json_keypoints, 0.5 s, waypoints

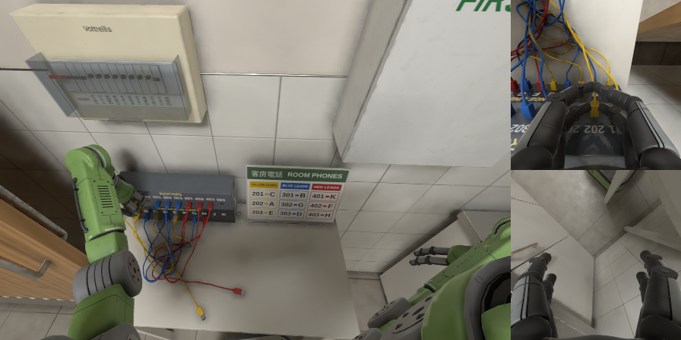R 241 -561 981, 0 0 -100, 77 64 0, 126, tips 18 -74 147, 18 74 147, -18 74 147, -18 -74 147. L 558 373 988, 5 -1 -100, 17 99 0, 0, tips 18 1 145, 18 -7 147, -18 -13 146, -18 11 146. Base. Camera 108 -9 1652, 66 -7 -75, -11 -99 0
{"right": {"points": [240.5, -561.1, 1101.2, 184.9, -607.7, 980.9, 297.1, -514.1, 981.4], "thumb": [18.4, -73.8, 146.7], "index": [18.4, 73.7, 146.7], "middle": [-18.4, 73.7, 146.7], "ring": [-18.4, -73.7, 146.7]}, "left": {"points": [552.8, 374.5, 1108.1, 560.1, 383.0, 988.2, 556.7, 363.3, 988.2], "thumb": [18.4, 1.4, 145.1], "index": [18.4, -7.3, 146.7], "middle": [-18.4, -13.5, 145.9], "ring": [-18.4, 10.6, 145.9]}, "base": [0.0, 0.0, 0.000]}

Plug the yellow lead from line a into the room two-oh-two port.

{"right": {"points": [240.9, -561.2, 1101.0, 185.2, -607.8, 980.8, 297.4, -514.2, 981.3]}, "left": {"points": [564.7, 372.7, 1109.6, 572.6, 381.3, 989.7, 569.2, 361.6, 989.8], "thumb": [18.4, -28.3, 124.9], "index": [18.4, 38.3, 112.2], "middle": [-18.4, 28.7, 116.7], "ring": [-18.4, -31.1, 115.7]}, "base": [0.1, 0.0, -0.001]}
